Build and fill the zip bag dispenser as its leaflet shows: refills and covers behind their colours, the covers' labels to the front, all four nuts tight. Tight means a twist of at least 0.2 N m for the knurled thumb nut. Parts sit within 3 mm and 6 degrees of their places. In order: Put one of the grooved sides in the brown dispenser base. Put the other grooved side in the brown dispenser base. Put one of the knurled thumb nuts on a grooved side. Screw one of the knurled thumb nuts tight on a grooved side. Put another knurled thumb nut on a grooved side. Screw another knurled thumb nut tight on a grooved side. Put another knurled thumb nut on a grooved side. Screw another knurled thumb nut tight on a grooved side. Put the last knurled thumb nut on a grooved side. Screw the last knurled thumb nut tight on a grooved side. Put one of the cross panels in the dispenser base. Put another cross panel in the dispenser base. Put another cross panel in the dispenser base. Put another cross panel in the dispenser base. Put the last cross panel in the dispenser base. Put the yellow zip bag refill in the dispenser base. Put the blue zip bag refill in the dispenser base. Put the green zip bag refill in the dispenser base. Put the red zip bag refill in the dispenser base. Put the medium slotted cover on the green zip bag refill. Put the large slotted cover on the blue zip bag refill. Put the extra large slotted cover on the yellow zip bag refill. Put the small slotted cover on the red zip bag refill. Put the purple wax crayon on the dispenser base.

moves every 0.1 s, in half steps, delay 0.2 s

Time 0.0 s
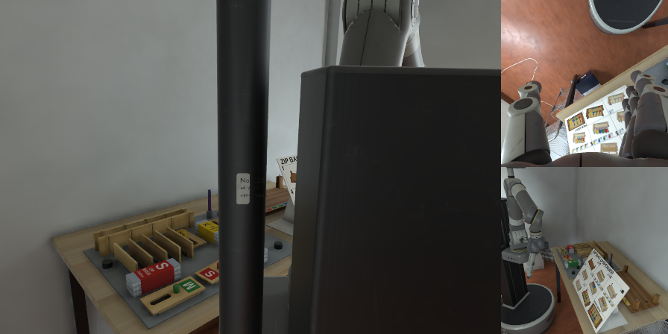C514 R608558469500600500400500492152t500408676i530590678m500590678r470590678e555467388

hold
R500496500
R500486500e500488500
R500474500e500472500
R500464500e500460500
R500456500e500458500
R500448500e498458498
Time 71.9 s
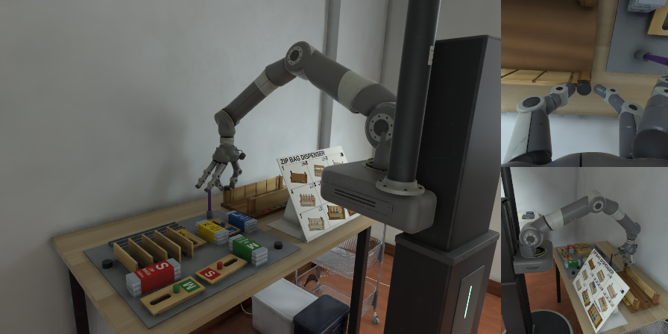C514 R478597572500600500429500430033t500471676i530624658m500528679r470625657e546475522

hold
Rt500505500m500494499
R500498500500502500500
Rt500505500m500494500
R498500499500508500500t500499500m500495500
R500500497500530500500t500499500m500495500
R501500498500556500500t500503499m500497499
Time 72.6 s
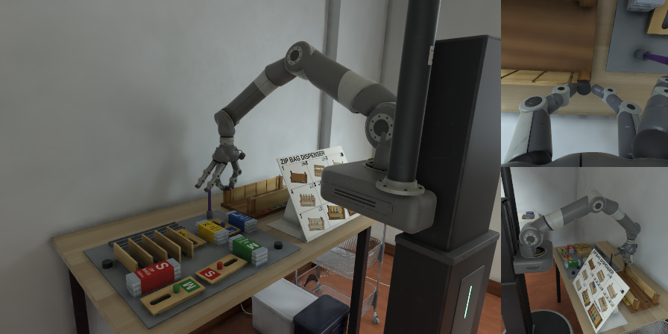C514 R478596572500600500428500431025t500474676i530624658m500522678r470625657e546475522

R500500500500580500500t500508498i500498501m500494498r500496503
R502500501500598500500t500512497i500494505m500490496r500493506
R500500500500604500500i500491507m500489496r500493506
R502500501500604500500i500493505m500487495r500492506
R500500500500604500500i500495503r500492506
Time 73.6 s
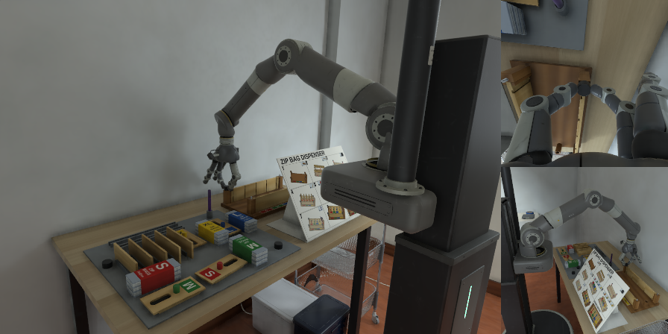C514 R478597572500600500441500581022t500476676i530605672m500521678r470608670e535474511

R501500498500604500500
R500500497500606500500i500505497r500495503
R500500497500606500500r500495502
R500500497498604499500
R500500497498604499500
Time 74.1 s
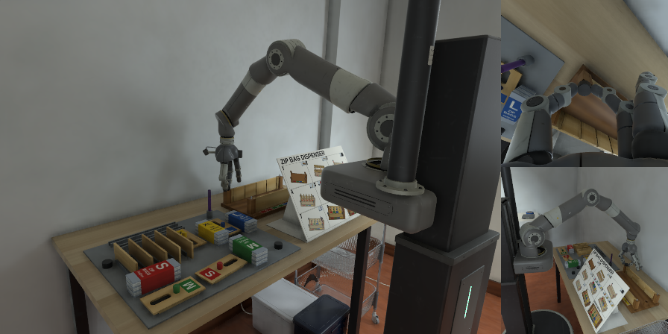C514 R478597572499600500537500593022t500476676i530604673m500521678r470598675e528475504

R500500497500604500500
R500500497500606500500
R500500497500606500500
R498500499500604500500
R500500497500604500500
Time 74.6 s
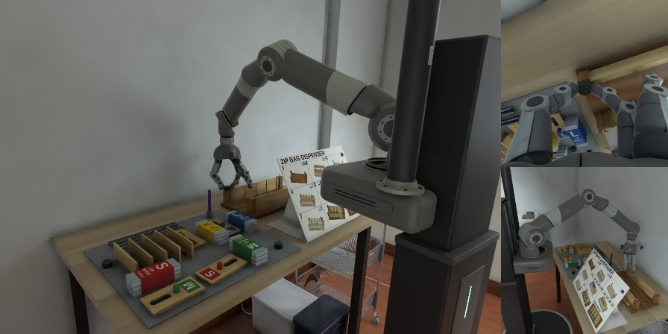C514 R478597572500600500598500517022t500476676i530608671m500521678r470595676e521478497

R498500496500604500500
R497500497500604500500
R497500497500606500500
R498500499500602500500
R498500499500582500500
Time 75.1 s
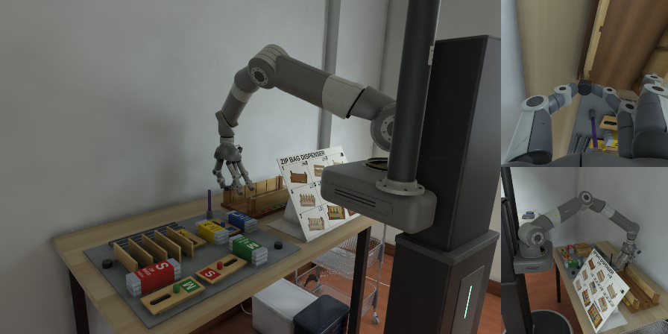C514 R478597572500600500567500426022t500476676i530608671m500521678r470595676e514484490

R497500497500558500500
R498500499500530500500
hold
R498500499500500500500
hold
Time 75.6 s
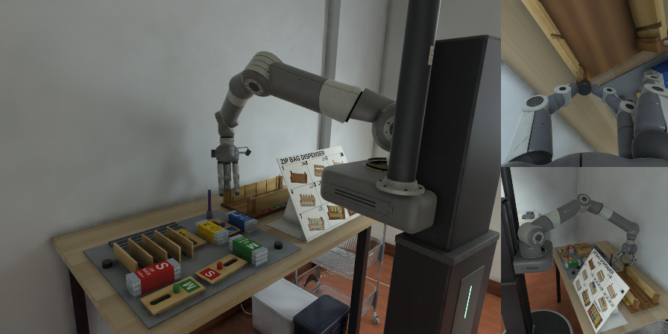C514 R478597572500600500516500401022t500476676i530608671m500521678r470595676e512488487

Rt500506498m500489496
R498500499500496500500t500502499m500496499
R498500499500492500500t500499500m500501500
R498500499500482500500t500498500m500502500
R500500500500464500500t500497500m500503500
R503500500500432500500t500496500m500504500
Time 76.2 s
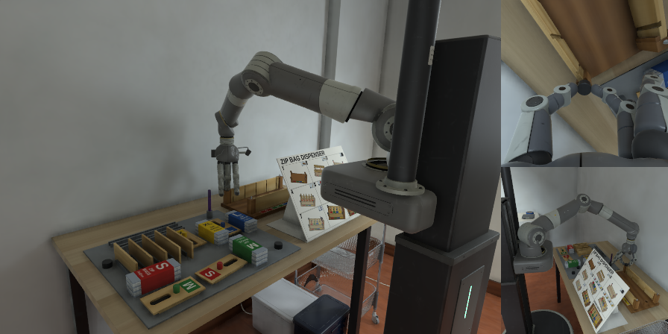C514 R478597571500600500520500402024t500475676i530608671m500523678r470595676e512487488

R503500500500404500500t500496500i500508494m500504500r500514493
R502500501500394500500i500507495r500520489
R500500500500392500500t500499500i500513490r500520488
R500500500500392500500r500516489
R502498501500394500500i500505495r500511492
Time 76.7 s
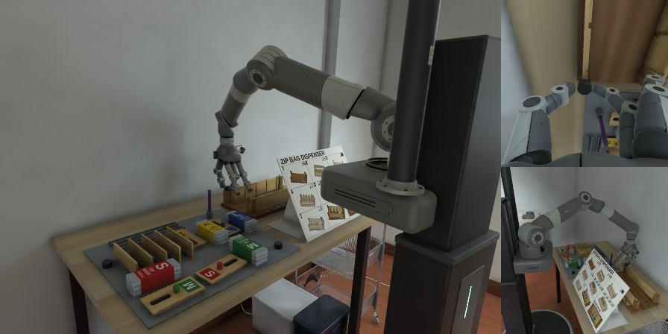C514 R478597571500600500583500444034t500470676i530612667m500527678r470610668e517481493

R502498501500394500500i500505495
R500500500500392500500i500505496r500503497
R500500500500392500500
R500498500500394500500r500503497
R500500500500394500500
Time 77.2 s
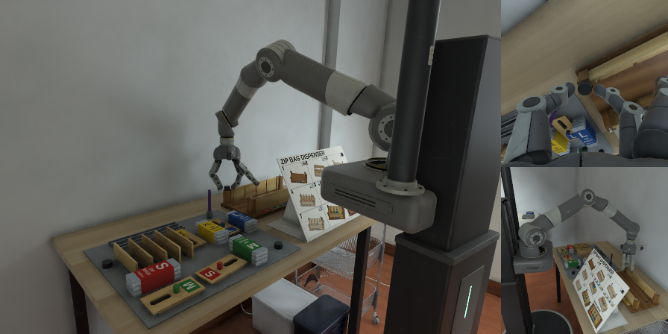C514 R478597572500600501590500544034t500470676i530624658m500527678r470622659e524476500

R500500500500394500500
R500500500498392499500r500504496
R500500500498392499500
R500500500500394500500
R500498500499394502500r500504496
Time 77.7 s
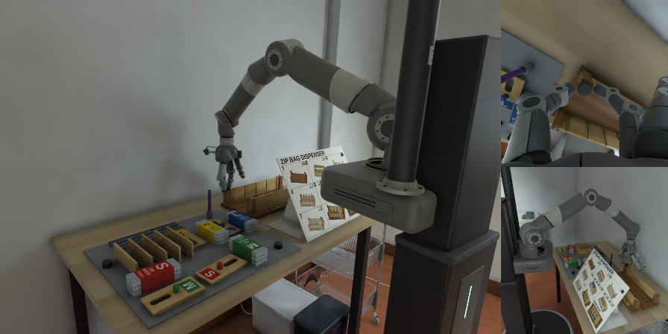C514 R478597572500600500508500600034t500470676i530625657m500527678r470622659e531474508

R500498500500394500500
R500500500500394500500
R500500497500394500500
R502500501500392500500
R502498501500392500500
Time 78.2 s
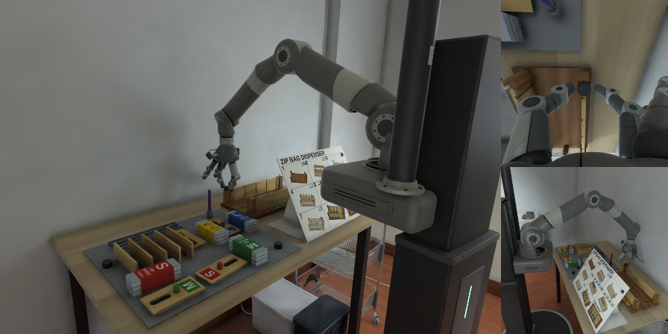C514 R478597571500600500419500559034t500470676i530625657m500527678r470622660e538473514

R502500501500394500500
R500500500500394500500
R500500500500398500500
R500500500500416500500
R501500498500442500500
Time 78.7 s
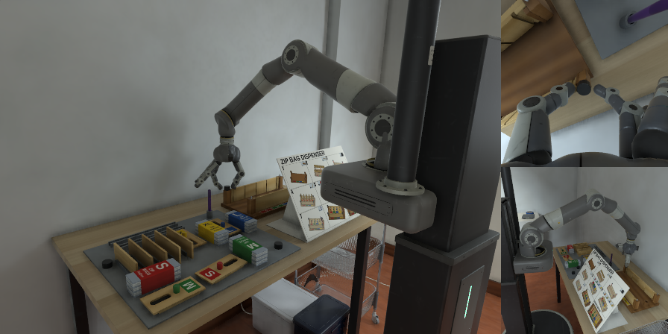C514 R478596571499600500408499461034t500470676i530625657m500527678r470622660e544475520

R501500498500470500500
hold
hold
hold
Rt500506500m500495500r500503497
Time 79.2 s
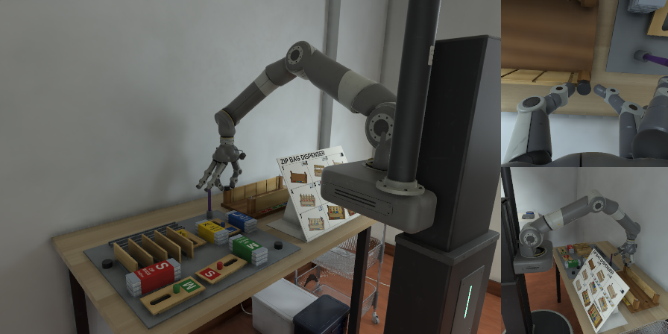C514 R478596571499600500429500429034t500470676i530625657m500527678r470622660e546475522

R500500500500502500500
Rt500506500m500495500
R498500499500508500500t500501500m500494500
R498500499500530500500m500494500
R498500499500556500500t500503499m500497499
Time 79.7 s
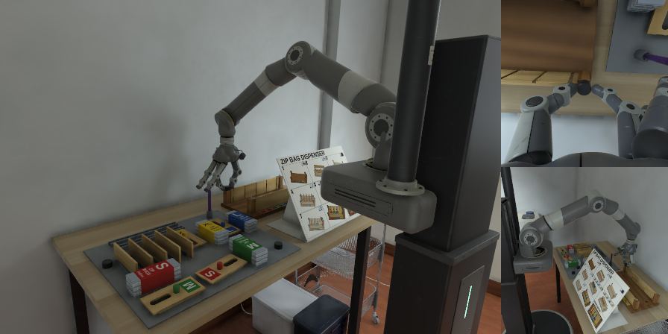C514 R478597571500600500427500432024t500475676i530625657m500522678r470621660e546475522

R500500500500580500500t500508498i500497502m500495498r500502499
R500500500500598500500t500511497i500493506m500491496r500497502
R498500499500604500500i500493506m500489496r500493506
R498500499500604500500t500509497i500492506r500492506
R498500499500604500500i500492506r500492506
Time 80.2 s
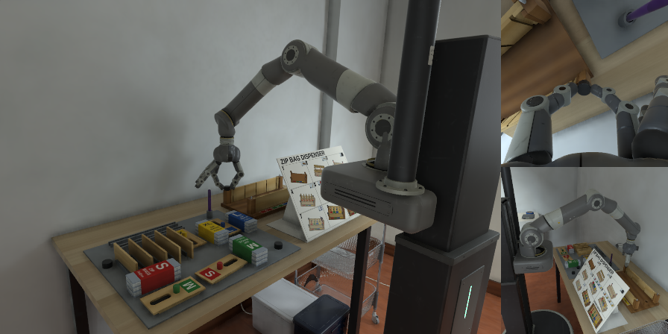C514 R478597572500600500400500503022t500476676i530619662m500521678r470618662e541474517

R498498499499606502500i500492506r500492505
R498498499499606502500i500492505r500492505
R498500499500604500500i500492505r500492505
R498500499500604500500i500493504m500489496r500492505
R498498499500606500500i500493504r500493504
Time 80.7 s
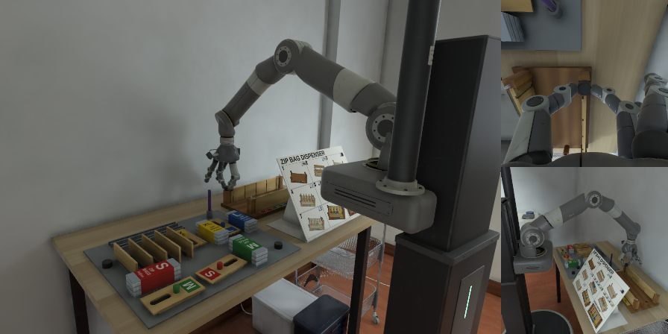C514 R478597572500600500449500586021t500476676i530606671m500521678r470606671e535474511

R498498499500606500500
R498500499500604500500
R498500499500604500500i500497501r500498501
R498498499500604500500
R498498499500606500500i500497501
